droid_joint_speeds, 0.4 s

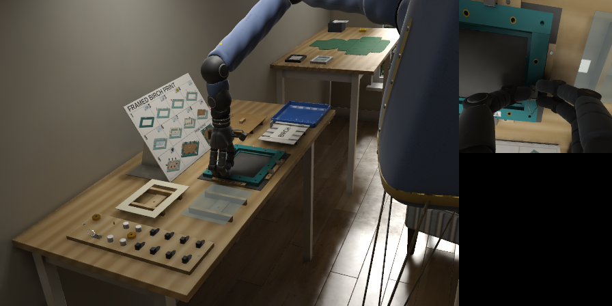R joints 96 49 -124 112 -61 -7 68, 653 -318 28, 0 1 -100, 14 99 1, 7, tips 0 -18 158, 15 10 160, -15 14 161. Torso joints 819. Base. Camera 228 1042 773, 26 -87 -43, -96 -26 -6

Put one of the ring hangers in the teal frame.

[-0.03, 0.00, 0.01, -0.02, 0.01, -0.01, 0.06, 0.97, 0.000, 0.000, 0.000, 0.000, 0.000, 0.000, 0.000, 0.000, 0.000, 0.000, 0.000, 0.000, 0.000]
